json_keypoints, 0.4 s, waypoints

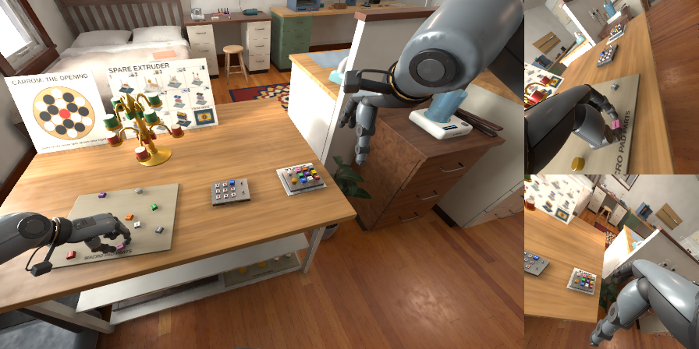R 493 -154 1142, 0 0 -100, 100 0 0, 96, tips 17 -13 122, 29 106 123, 6 107 125, -18 107 121. L 385 432 825, 2 -3 -100, -79 62 -4, 9, tips 17 -28 124, 25 -64 125, 6 -44 75, -13 -40 67. Camera 131 6 1401, 69 5 -72, 7 -100 0
{"right": {"points": [493.3, -153.8, 1261.8, 435.2, -153.8, 1141.9, 551.2, -153.7, 1141.8], "thumb": [16.8, -12.7, 121.9], "index": [29.1, 105.9, 123.5], "middle": [5.6, 107.0, 124.6], "ring": [-18.0, 106.8, 121.1]}, "left": {"points": [382.5, 435.5, 945.2, 373.8, 440.9, 824.8, 396.7, 423.0, 825.8], "thumb": [16.7, -28.4, 123.8], "index": [25.1, -64.4, 124.8], "middle": [5.6, -43.7, 74.7], "ring": [-13.1, -40.1, 66.6]}}

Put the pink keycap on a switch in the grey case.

{"right": {"points": [493.9, -154.3, 1261.3, 435.7, -154.3, 1141.4, 551.7, -154.1, 1141.3]}, "left": {"points": [383.1, 436.4, 945.2, 376.6, 438.6, 824.9, 393.6, 425.5, 825.7], "thumb": [16.8, -34.3, 123.8], "index": [25.1, -60.1, 124.8], "middle": [5.6, -43.8, 74.1], "ring": [-13.2, -40.1, 66.1]}}
